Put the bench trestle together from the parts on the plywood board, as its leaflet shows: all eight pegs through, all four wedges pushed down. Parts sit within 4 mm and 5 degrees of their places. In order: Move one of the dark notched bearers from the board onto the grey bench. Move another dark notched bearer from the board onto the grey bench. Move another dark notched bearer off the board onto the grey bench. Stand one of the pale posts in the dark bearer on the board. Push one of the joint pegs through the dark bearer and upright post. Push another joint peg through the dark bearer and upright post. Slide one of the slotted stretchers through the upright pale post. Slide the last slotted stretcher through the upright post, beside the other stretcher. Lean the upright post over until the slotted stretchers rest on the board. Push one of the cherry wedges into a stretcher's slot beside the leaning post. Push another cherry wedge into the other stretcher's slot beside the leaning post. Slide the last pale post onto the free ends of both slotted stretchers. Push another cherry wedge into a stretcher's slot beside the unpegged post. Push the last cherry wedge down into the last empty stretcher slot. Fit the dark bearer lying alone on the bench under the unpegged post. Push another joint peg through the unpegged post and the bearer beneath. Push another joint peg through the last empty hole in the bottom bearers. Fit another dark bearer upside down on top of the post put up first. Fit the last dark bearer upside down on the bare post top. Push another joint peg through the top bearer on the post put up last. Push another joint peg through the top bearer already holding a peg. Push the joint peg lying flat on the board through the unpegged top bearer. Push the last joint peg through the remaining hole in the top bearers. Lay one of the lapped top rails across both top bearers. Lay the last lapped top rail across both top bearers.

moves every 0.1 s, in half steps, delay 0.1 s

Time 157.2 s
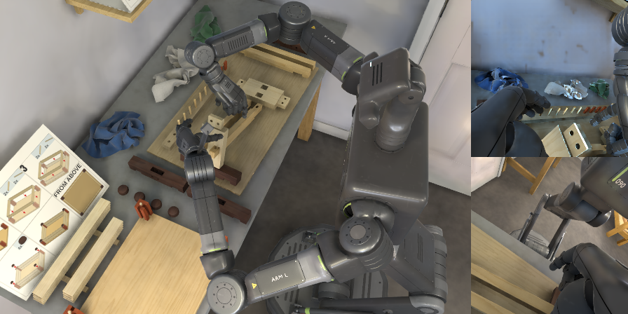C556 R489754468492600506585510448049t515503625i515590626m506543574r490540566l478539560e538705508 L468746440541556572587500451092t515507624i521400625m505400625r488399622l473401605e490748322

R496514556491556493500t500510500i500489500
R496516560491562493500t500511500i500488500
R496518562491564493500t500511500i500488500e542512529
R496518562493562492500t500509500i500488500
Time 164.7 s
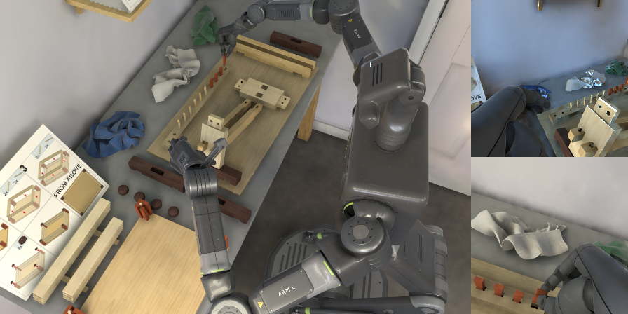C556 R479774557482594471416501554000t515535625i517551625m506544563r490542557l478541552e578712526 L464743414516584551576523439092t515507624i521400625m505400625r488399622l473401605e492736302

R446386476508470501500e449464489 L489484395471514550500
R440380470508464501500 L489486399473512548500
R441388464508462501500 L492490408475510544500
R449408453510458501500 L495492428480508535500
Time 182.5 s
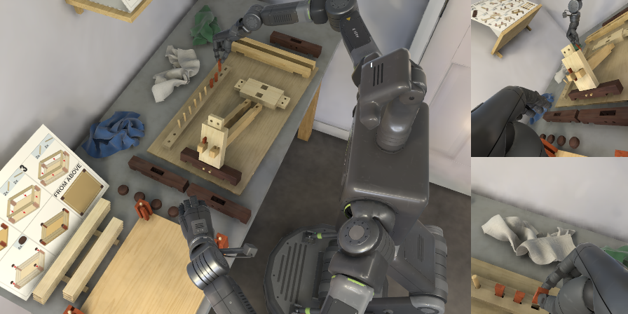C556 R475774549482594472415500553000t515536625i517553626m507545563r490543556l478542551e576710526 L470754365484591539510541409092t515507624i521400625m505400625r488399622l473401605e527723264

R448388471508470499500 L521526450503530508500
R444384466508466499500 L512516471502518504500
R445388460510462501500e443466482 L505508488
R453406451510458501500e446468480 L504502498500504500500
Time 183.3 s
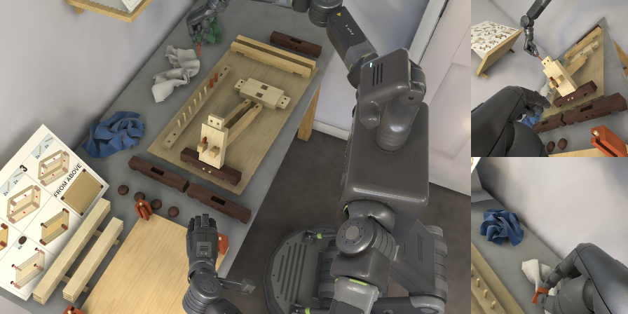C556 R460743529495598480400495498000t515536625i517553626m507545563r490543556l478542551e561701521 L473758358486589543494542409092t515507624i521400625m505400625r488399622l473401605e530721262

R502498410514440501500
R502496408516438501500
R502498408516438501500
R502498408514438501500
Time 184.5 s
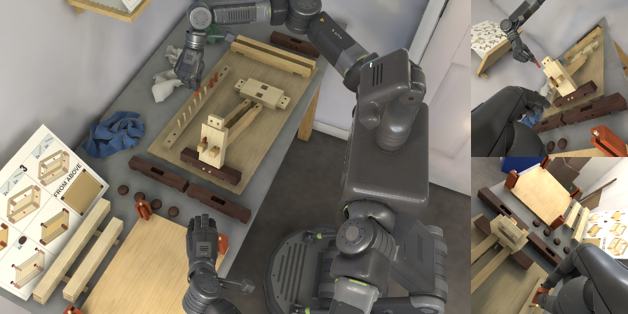C556 R462743477498599512472511405000t515536625i517553626m507545563r490543556l478542551e541697508 L473758358486590542494542409092t515507624i521400625m505400625r488399622l473401605e530722262

R506498409516440501500
R506498411516440501500
R508498411514438501500e450486445
R514502415514440501500
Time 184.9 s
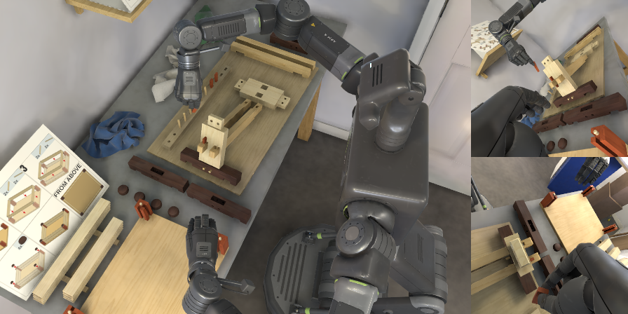C556 R462743459491597521512522403000t515536625i517553626m507545563r490543556l478542551e531696499 L473758358486589543494542409092t515507624i521400625m505400625r488399622l473401605e530721262

R524506418516440501500
R545514427516440501500t502511496
R566524435514440501500e489494485
R575532451512446501500e500494498
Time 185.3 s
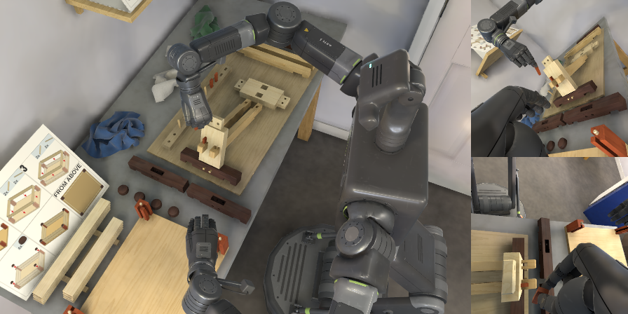C556 R469746444480595525549532419000t515536624i517553626m507545563r490543556l478542551e527694493 L473758358486589543494542410092t515507624i521400625m505400625r488399622l473401605e530721262

R572538465510456499500
R555540482508470499500
R532536494504482500500
R514530503
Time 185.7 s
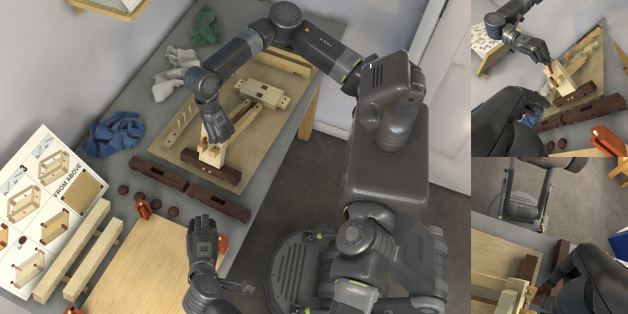C556 R480753439474593526567537435000t515536624i517553626m507545563r490543556l478542551e527695494 L473758358486589543494542410092t515507624i521400625m505400625r488399622l473401605e530722262

R504520506
R502512506
hold
hold
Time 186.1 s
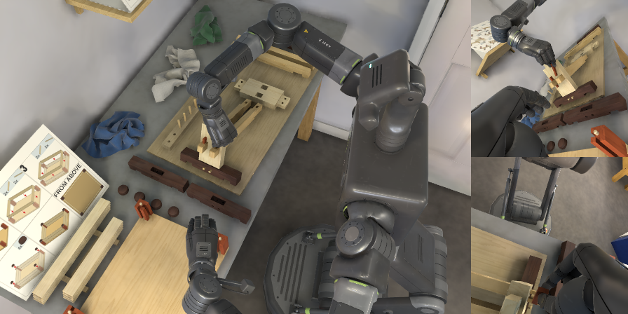C556 R480757440474593525567536435000t515536624i517553626m507545563r490543556l478542551e527697495 L473758358486589543494542410092t515507624i521400625m505400625r488399622l473401605e530722262

R502498502500498500500
hold
hold
hold
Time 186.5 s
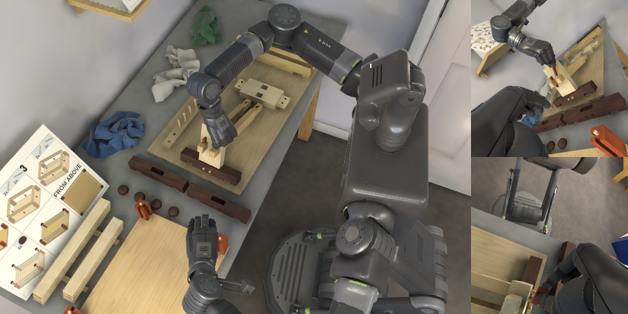C556 R480757440474593525568536436000t515536624i517553626m507545563r490543556l478542551e527697495 L473758358486589543494542410092t515507624i521400625m505400625r488399622l473401605e530722262

hold
R504498504
hold
R504500504
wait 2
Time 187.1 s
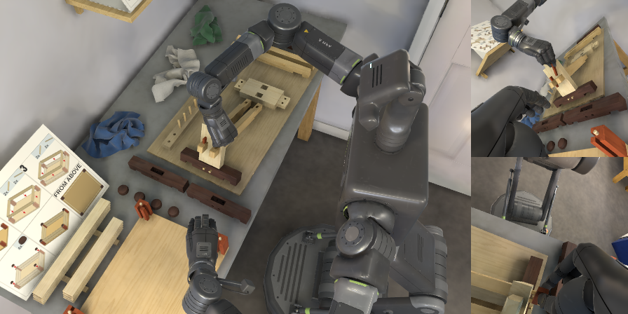C556 R480757440474593525568536436000t515536624i517553626m507545563r490543556l478542551e528697495 L473758358486589543494542410092t515507624i521400625m505400625r488399622l473401605e530722262

R502498502
hold
R502500504500502500500
R504502504498502500500
R506506506498502498500
R506508504496502498500
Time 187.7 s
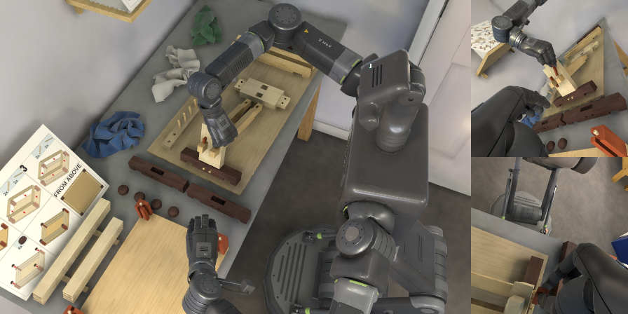C556 R481758441474593525567536435000t515536624i517553626m507545563r490543556l478542551e528698496 L473758358486589543494542410092t515507624i521400625m505400625r488399622l473401605e530722262

R506506504
R506502500
R506500500498500496500
R502500500495498492500
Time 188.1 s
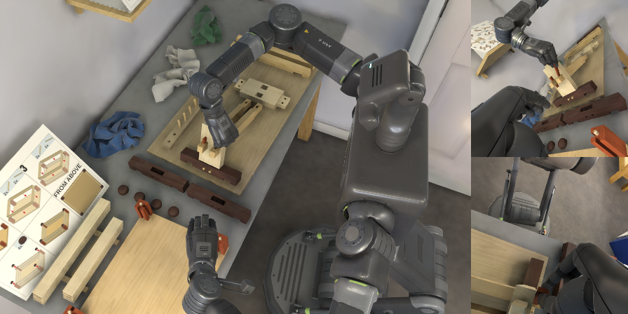C556 R482759441476594524567534434000t515536624i517553626m507545563r490543556l478542551e528699496 L473758358486589543494542410092t515507624i521400625m505400625r488399622l473401605e530722262

R496498504491494487500
R493496509489492481500
R489496511486490475500e483512479
R487496511486490475500e478512473
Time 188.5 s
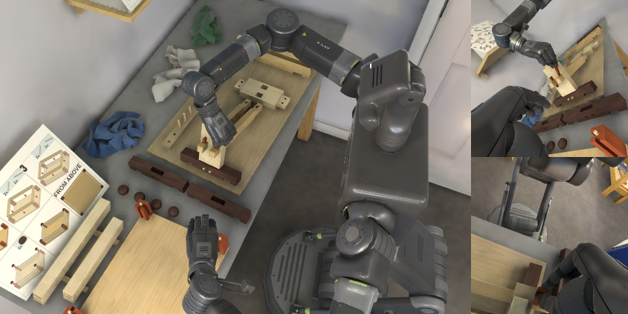C556 R481759442487598516574520435000t515536624i517553626m507545563r490543556l478542551e526702494 L473758358486589543494542410092t515507624i521400625m505400625r488399622l473401605e530721262

R489496509486490475500
R489500509486490477500
R487498509486490477500
R491504509487492483500
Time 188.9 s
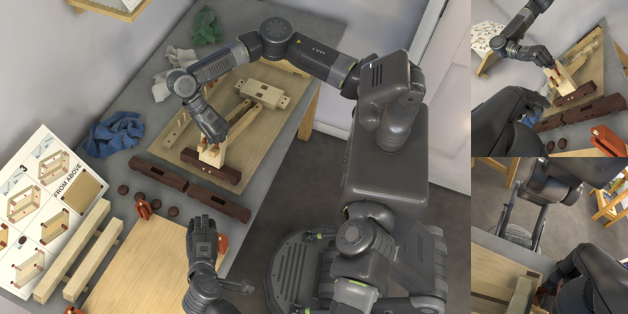C556 R478759443503600506580502440000t515536624i517553626m507545563r490543556l478542551e521706488 L473758358486589543494542410092t515507624i521400625m505400625r488399622l473401605e530722262

R494506506487496493500
R498508506490498503500
R500508504492500505500
R502510502492500505500
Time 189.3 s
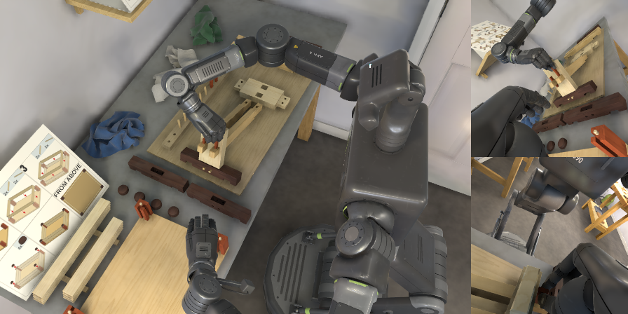C556 R477760443505600499581495442000t515536624i517553626m507545563r490543556l478542551e521709488 L473758358486589543494542410092t515507624i521400625m505400625r488399622l473401605e530721262

R502510500492500505500
R500510500494500504500
R500510500496500504500
R500510500
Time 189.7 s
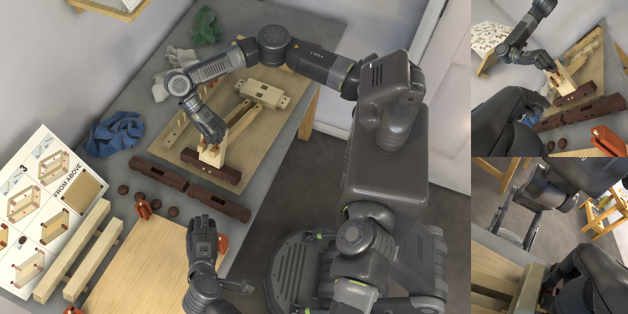C556 R477763443502600495581495442000t515536624i517553626m507545563r490543556l478542551e521710489 L473758358486589543494542410092t515507624i521400625m505400625r488399622l473401605e530721262

R502510498500500500500
R500510496502500498500
R500510496506500498500
R500508496506500498500
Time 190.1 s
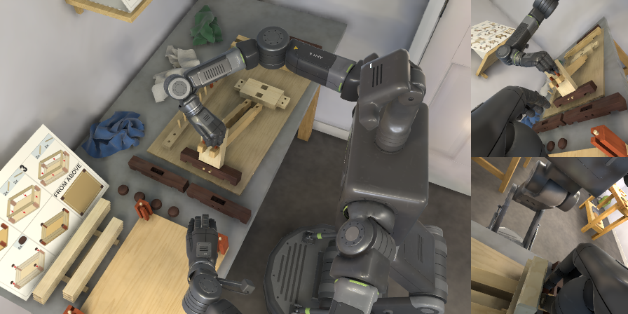C556 R476765442503600496581495442000t515536624i517553626m507545563r490543556l478542551e521712488 L473758358486589543494542410092t515507624i521400625m505400625r488399622l473401605e530722262

R500506496506500496500
R500504498
hold
R502500502502500502500
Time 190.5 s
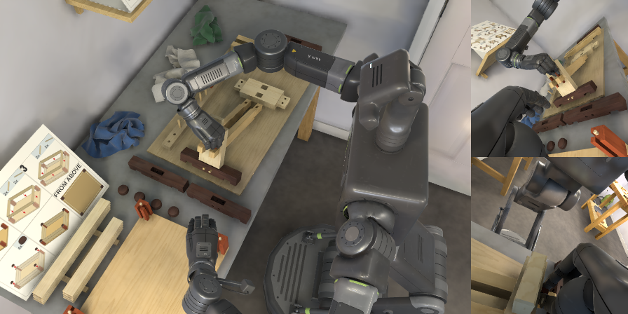C556 R476766442505600499581495442000t515536624i517553626m507545563r490543556l478542551e519712486 L473758358486589543494542410092t515507624i521400625m505400625r488399622l473401605e530722262

hold
hold
Rt501508497i501492497
Rt500503499i500497499
Rt500499500i500501500
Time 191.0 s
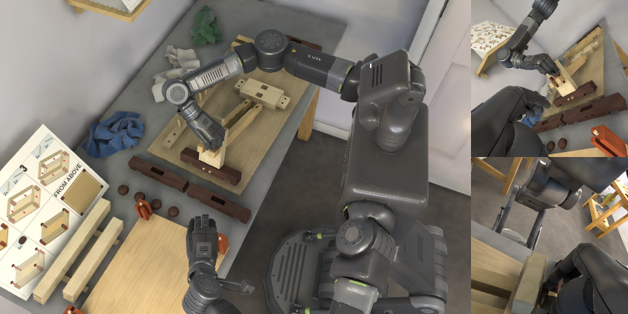C556 R476766442505600500581496442000t515536624i516554626m507545563r490543556l478542551e519712486 L473758358486589543494542410092t515507624i521400625m505400625r488399622l473401605e530722262

Rt500499500i500501500
Rt500498500i500502500
Rt500498500i500502500
Rt500495500i499507500m500500502r500499501l500499501
Rt500495500i499508499m500501504r501497503
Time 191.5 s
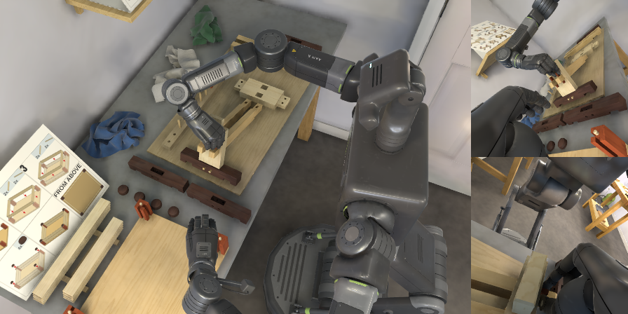C556 R476766442505600500581496442003t515533624i516556626m507545563r490543556l478542551e519712486 L473758358486589543494542410092t515507624i521400625m505400625r488399622l473401605e530722262

Rt500498500m500499505r500498506l501498505
Rm500498507l501499504
Rr500500503
Rm500499504r500501504l500499504
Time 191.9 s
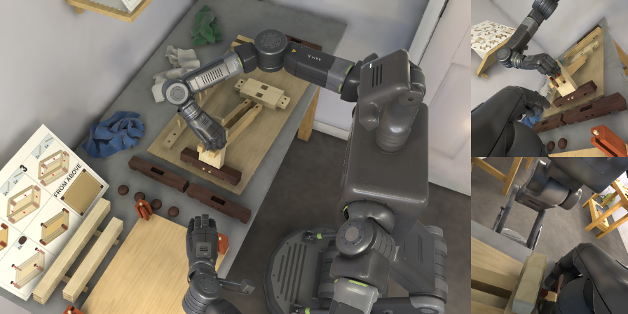C556 R476766442505600500581496442009t515530624i515564625m507544570r490540561l479540555e519712486 L473758358486589543494542410092t515507624i521400625m505400625r488399622l473401605e530721262

Rl500499504
Ri500499500m500500502r500500502
R502496500r500500502
R502490500
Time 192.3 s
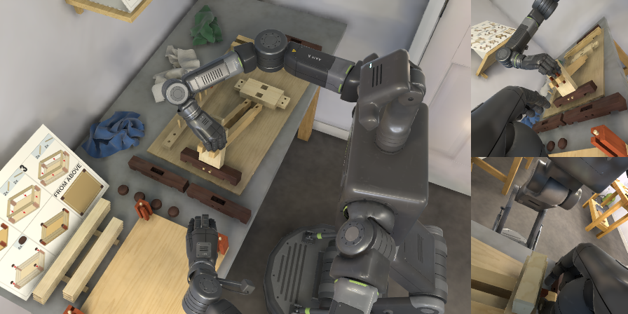C556 R476766442505600500581496442008t515530624i515564625m507543573r490541565l478539559e519712486 L473758358486589543494542410092t515507624i521400625m505400625r488399622l473401605e530721262

R502484496r500500501
R506474494e500482498
R515466489e502480504
R535456486e515474521
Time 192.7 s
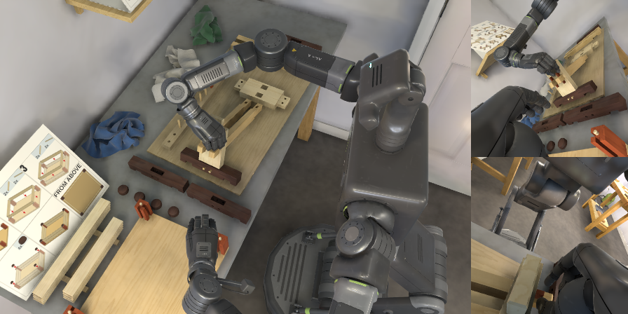C556 R476763440504600500581496442008t515530624i515563625m507543574r490541566l478539559e520709486 L473758358486589543494542410092t515507624i521400625m505400625r488399622l473401605e531721262

R555452480e522474533
R571450481e529472540
R575456481e531478540
R563464486e526478530
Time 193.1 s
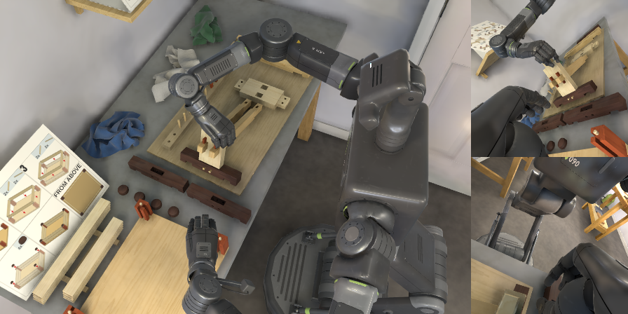C556 R487754437504600500581497442008t515530624i515563625m507543574r490541566l478539559e525704493 L473758358486589543494542410092t515507624i521400625m505400625r488399622l473401605e530722262

R543476489
R524488496
hold
R502498502
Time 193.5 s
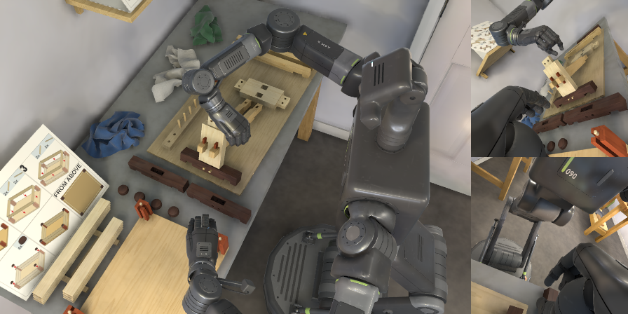C556 R494750435504600500581497442008t515530624i515563625m507543574r490541566l478539559e527702496 L473758358486589543494542410092t515507624i521400625m505400625r488399622l473401605e530721262

hold
hold
B499497500
B497489500
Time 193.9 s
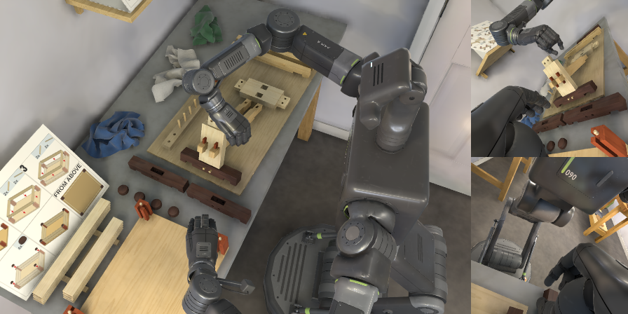C556 R494750435505600500581496442008t515530624i515563625m507543574r490541566l478539559e528702496 L473758358486589543494542410092t515507624i521400625m505400625r488399622l473401605e531721263

B494476500
B491463500
R507498512498500500500 B488452500
B486443500
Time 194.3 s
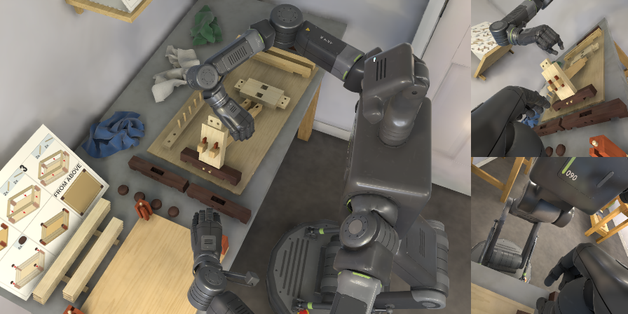C556 R500750444505600500581496442008t515530624i515563625m507543574r490541566l478539559e535702509 L478758367487589543494543410092t515507624i521400625m505400625r488399622l473401605e537721275

B485438500
B485436500
B485437500
B485439501
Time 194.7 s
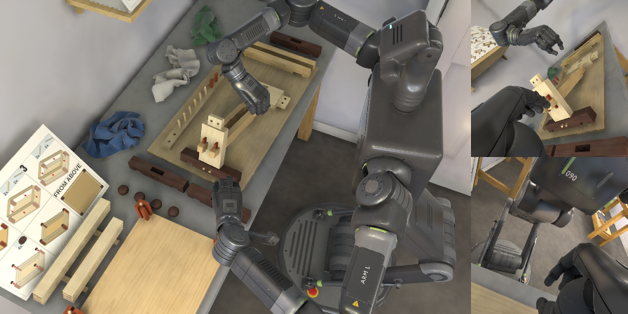C556 R512750469505600499581496442008t515530624i515563625m507543574r490541566l478539559e547702532 L491758392486589542494542409092t515507624i521400625m505400625r488399622l473401605e550721299

B486445501
B489453500
B491464499
B494476500
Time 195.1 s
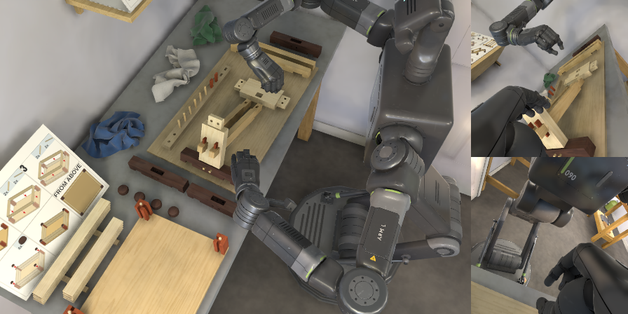C556 R523750489505600499581496442008t515530624i515563625m507543574r490541566l478539559e556702550 L502757412486590542494542409092t515507624i521400625m505400625r488399622l473401605e560721317

B497489500
hold
hold
hold
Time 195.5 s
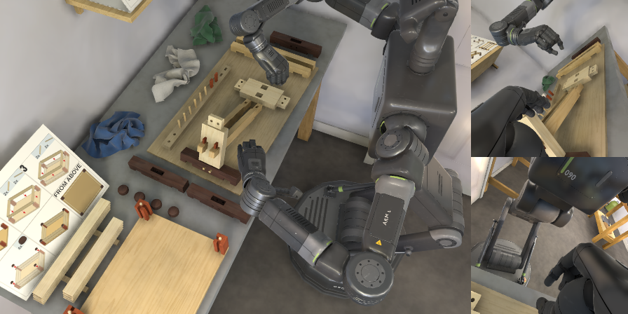C556 R525750492505600499581496442008t515530624i515563625m507543574r490541566l478539559e558702553 L504758415486589542494542409092t515507624i521400625m505400625r488399622l473401605e561721319

hold
hold
hold
hold
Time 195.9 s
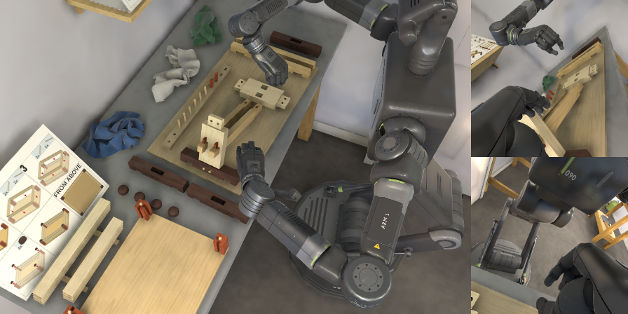C556 R525750492505600499581496442008t515530624i515563625m507543574r490541566l478539559e558702553 L504758415486589543494542409092t515507624i521400625m505400625r488399622l473401605e561721319

hold
hold
hold
hold
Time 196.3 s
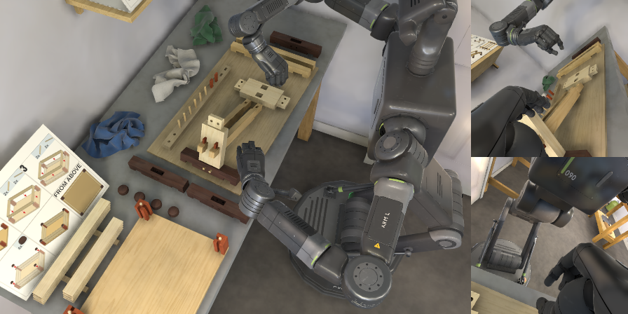C556 R525750492505600499581496442008t515530624i515563625m507543574r490541566l478539559e558702553 L504758415486589543495542410092t515507624i521400625m505400625r488399622l473401605e561721319

Rt500496501i500505502m499500504
Rt500484502i500515502m499504520r500496509l501499504
Rt500471501i502530501m497525542r499505534l501500523
Rt500467499i504533498m496549544r496536553l498521545
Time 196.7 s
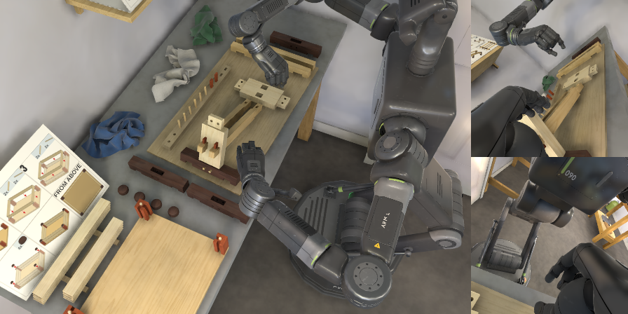C556 R525750492505600499581496442035t515515626i516580628m505548599r490537580l479537568e558702553 L504758415486589543494542410092t515507624i521400625m505400625r488399622l473401605e561721319

Rt500474497i505526496m499556527r498564542l491555540
Rt500485497m501533508l492559518
Ri502505499m501518500l496538499
Rr500513498l501515495
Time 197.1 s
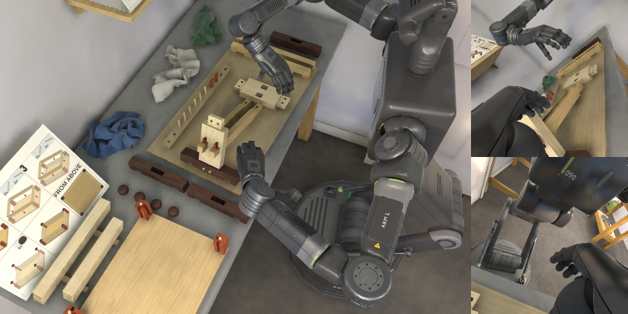C556 R525750492505600499581496442096t515489623i521606624m504602626r488599623l471596606e558702553 L504758415486589543494542410092t515507624i521400625m505400625r488399622l473401605e561721319

Rl501507497
Rt500502501i500493502m500498500r500499499l500501500
R502500504500506500500t500504502m500495500l500498501
R500502506502514500500i500494501r500495500
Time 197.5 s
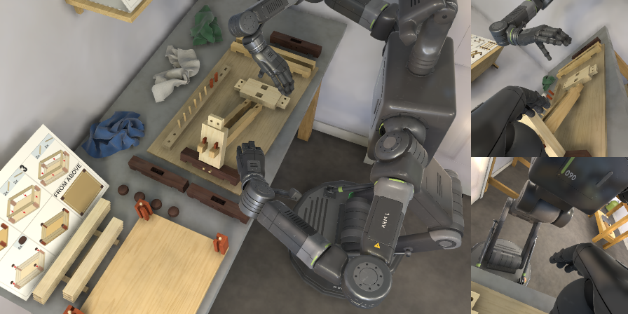C556 R525750492505600499581496441096t515490624i521601626m504604626r487602622l472600604e558702553 L504758415486589543494542410092t515507624i521400625m505400625r488399622l473401605e561721319

R501506508504530500500t500505501i500498500m500496500
R499510512506542502500t500506501i500498500m500499500r500498500
R499514514508552501500t500502500i500501500m500499500r500499500l500501499e532494534
R499514516510558501500t500503501i500499500m500499500l500499500e534490534
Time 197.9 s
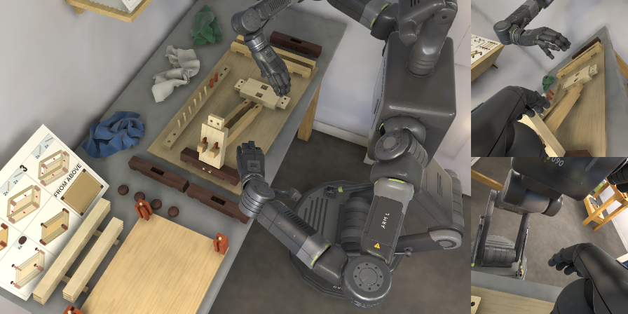C556 R524752494505600502563499422088t515496625i521598626m504601625r487599622l472600605e562702558 L504758415486589543494542410092t515507624i521400625m505400625r488399622l473401605e561721319

R499514516510562499500t500499500i500501500m500498500e538490535
R497516516508562499500l500500501e540492535
R497516516508562501500e542492535
R497514516510562501500e540490529
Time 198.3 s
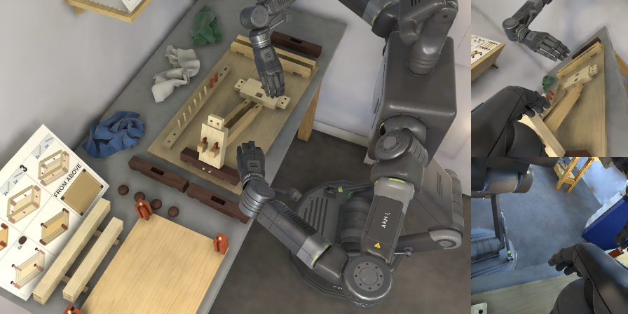C556 R523756497507600507525505403089t515495625i521599626m504599625r487599622l472599605e570700565 L504758415486589543494542410092t515507624i521400625m505400625r488399622l473401605e561721319

R497516516510562501500e538492527
R497514516510564501500e536482522
R497516516510564501500e533478518
R497516516508562501500
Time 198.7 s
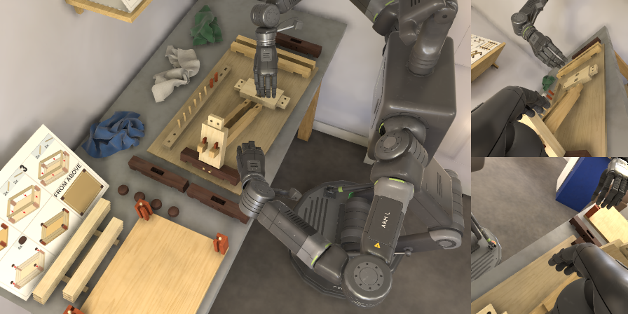C556 R523759500510599510483512402089t515495625i521599626m504599625r487599622l472599605e577697569 L504758415486589543494542410092t515507624i521400625m505400625r488399622l473401605e561721319

R497516516508562499500
R495514516510564501500
R495514516510564501500e516464499
R495516516510562501500
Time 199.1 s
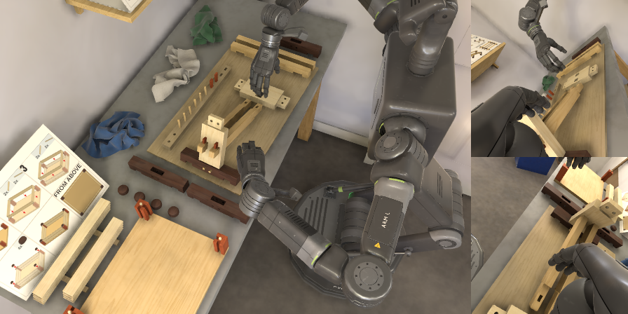C556 R522762503514598511444518419089t515495625i521599626m504599625r487599622l472599605e581693570 L504758415486589543494542410092t515507624i521400625m505400625r488399622l473401605e561721319

R497516516510562499500
R497516516510562499500
R495514516510564501500
R495516516510564501500e489496493
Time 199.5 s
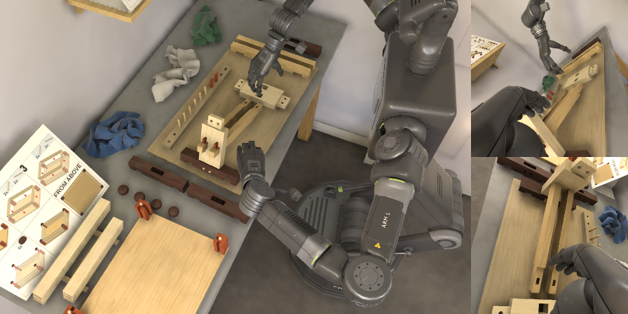C556 R521766506519598511416522451089t515495625i521599626m504599625r487599622l472599605e581687568 L504758415486589543494542410092t515507624i521400625m505400625r488399622l473401605e561721319

R495516516510562501500
R497518516508562499500
R495514516510564499500
R497516516510564499500
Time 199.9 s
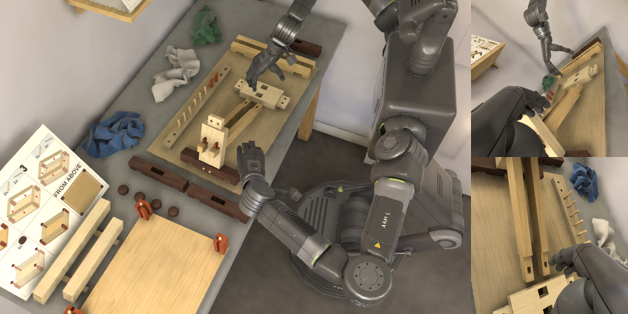C556 R520769509523597508403524492089t515495625i521599626m504599625r487599622l472599605e577687566 L504758415486589543494542409092t515507624i521400625m505400625r488399622l473401605e561721319

R497516516510564501500
R497518518510562501500e466492470
R495516518510562501500e464492466
R495514518510562499500e461496463
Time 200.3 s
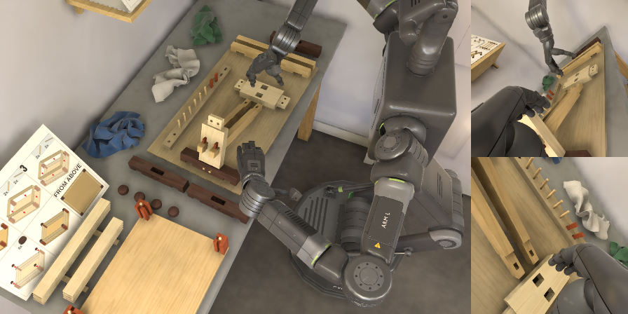C556 R519773512525597504409522534089t515495625i521599626m504599625r487599622l472599605e571686560 L504758415486589543494542410092t515507624i521400625m505400625r488399622l473401605e561721319

R497516518510564499500
R497516518510564499500
R497516516510562501500
R497516518510562501500
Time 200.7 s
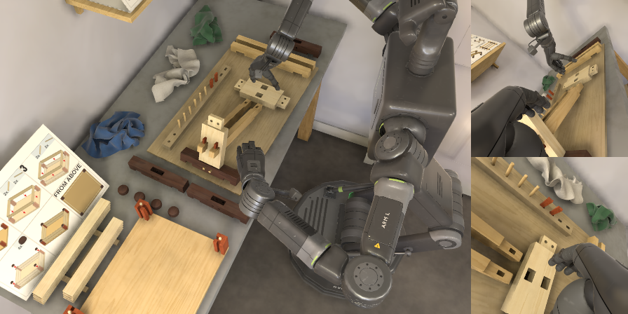C556 R518776515526597499432519571089t515495625i521599626m504599625r487599622l472599605e564687554 L504758415486589543494542410092t515507624i521400625m505400625r488399622l473401605e561721319

R497516518510562499500e468512468
R497516518510562499500e470510468
R497516518510562499500
R499516518510562499500
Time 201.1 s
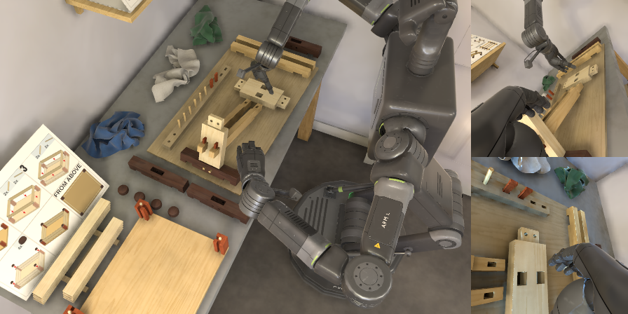C556 R517779518525597495468513594089t515495625i521599626m504599625r487599622l472599605e558690549 L504758415486589543494542410092t515507624i521400625m505400625r488399622l473401605e561721319

R499516518510562499500
R499516516510562501500
R497516516510562501500
R497516516510560499500e483522481
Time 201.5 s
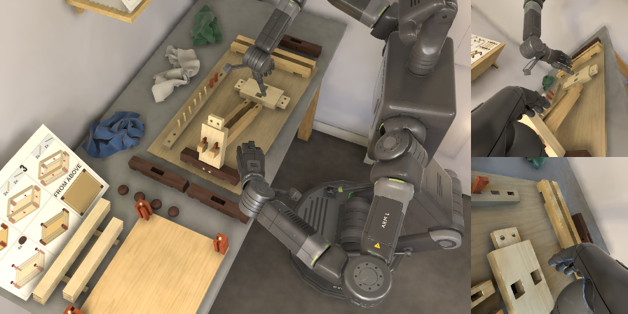C556 R516783521521597491510507599089t515495625i521599626m504599625r487599622l472599605e554695545 L504758415486589543494542409092t515507624i521400625m505400625r488399622l473401605e561721319

R499514516510556499500
R499512514508552499500
R501508512506540500500
R501506510504526502500
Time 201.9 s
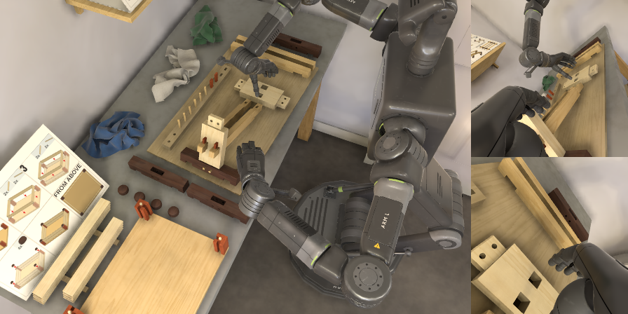C556 R515786524519598490544501590089t515495625i521599626m504599625r487599622l472599605e552700543 L504758415486589543494542410092t515507624i521400625m505400625r488399622l473401605e561721319

R502502506502512502500
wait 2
R502498500500500500500
hold
R502500502
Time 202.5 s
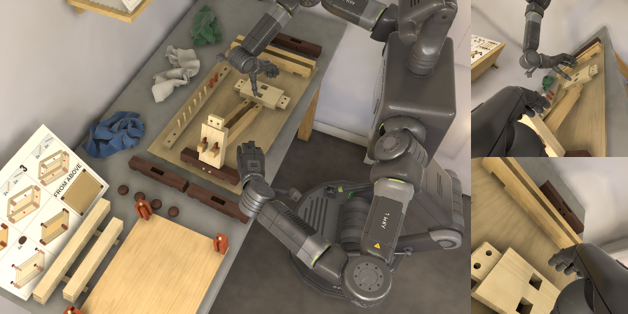C556 R515786524518598490549500587089t515495625i521599626m504599625r487599622l472599605e551700543 L504758415486589543494542410092t515507624i521400625m505400625r488399622l473401605e561721319

R500506502
R502514502
R502524502
R502528502
